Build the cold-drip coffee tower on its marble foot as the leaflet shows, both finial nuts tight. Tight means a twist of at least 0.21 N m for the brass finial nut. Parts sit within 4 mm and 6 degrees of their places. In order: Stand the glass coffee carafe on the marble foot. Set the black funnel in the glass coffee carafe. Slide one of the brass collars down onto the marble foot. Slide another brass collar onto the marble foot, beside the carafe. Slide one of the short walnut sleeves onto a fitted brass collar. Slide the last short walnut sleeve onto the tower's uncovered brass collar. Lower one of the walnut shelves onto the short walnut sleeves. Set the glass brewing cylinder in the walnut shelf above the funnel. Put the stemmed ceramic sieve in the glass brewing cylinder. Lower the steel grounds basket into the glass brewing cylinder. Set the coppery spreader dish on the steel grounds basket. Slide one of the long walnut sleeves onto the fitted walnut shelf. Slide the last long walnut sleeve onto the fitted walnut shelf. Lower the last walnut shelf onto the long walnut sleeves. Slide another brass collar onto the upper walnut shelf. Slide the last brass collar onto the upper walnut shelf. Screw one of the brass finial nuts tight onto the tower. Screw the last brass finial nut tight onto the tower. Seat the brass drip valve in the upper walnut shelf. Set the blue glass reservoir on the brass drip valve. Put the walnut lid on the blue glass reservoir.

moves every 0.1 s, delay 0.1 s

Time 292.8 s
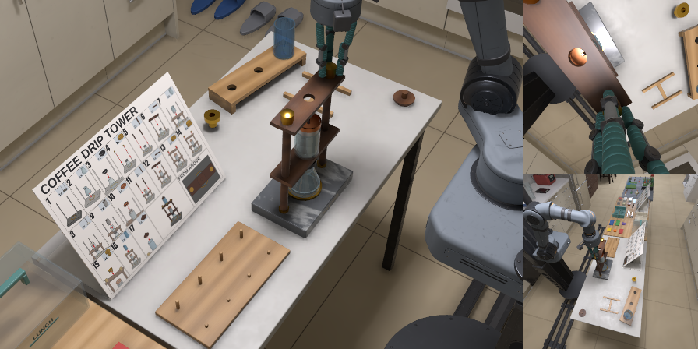C548 R538762559500600500412500548027e592680538

R500500500500553500500
R500500500500553499500
R500500500499552499500
R500500500500552500500
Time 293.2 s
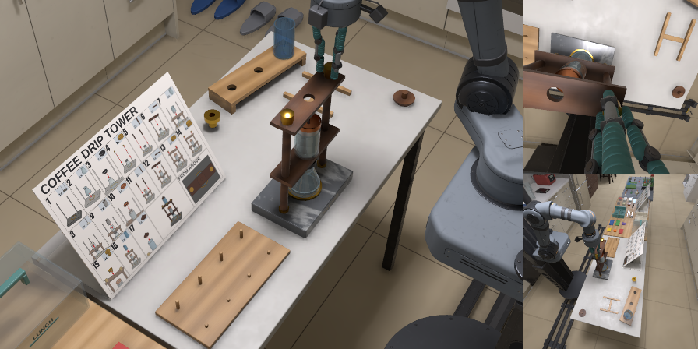C548 R538762559501600500473500596027e592679537

R500500500500553500500
R500500500500553500500e500500502
R500500500500552500500
R500500501500552500500
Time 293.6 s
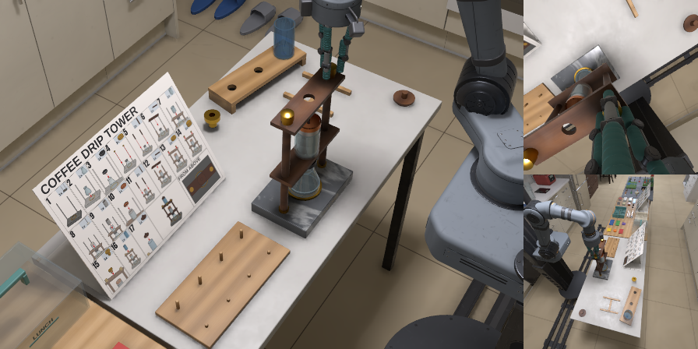C548 R538762559500600500550500587027e592679536

R499500501500553500500
R499500501500553500500
R499500501499552500500
R499500501500552500500
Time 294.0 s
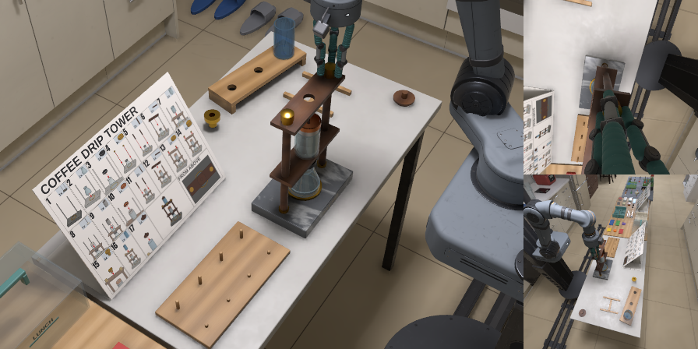C548 R538762559500600500597500525027e591679536

R499500501500553499500
R499500501500553499500
R499500501500552499500
R500500501500552500500
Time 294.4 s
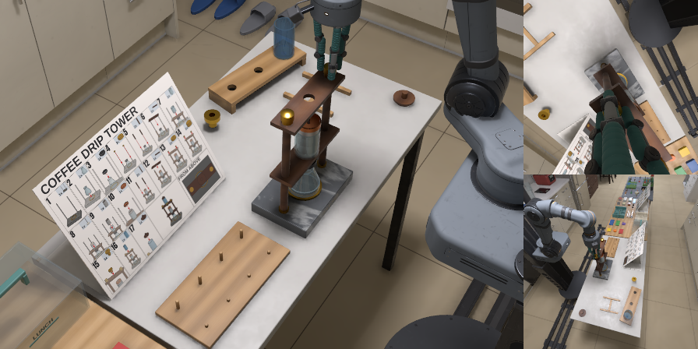C548 R538762559500600499586499448027e590678534

R500500501500552499500
R499500501500553499500
R499500501500553499500e498500498
R499500501500552499500
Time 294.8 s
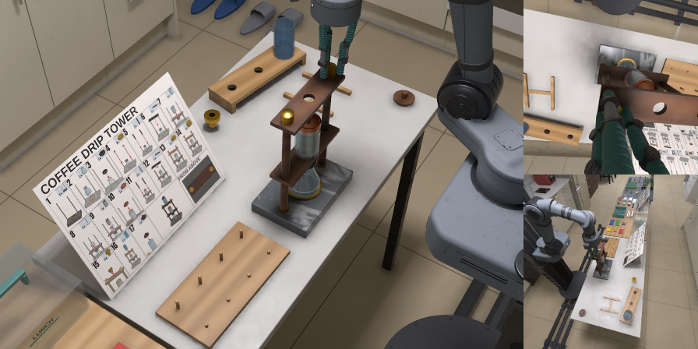C548 R538762559500600499523499403027e589677532

R499500501500552499500
R499500501500549499510
R499500501500530499508
R500500500500511499500
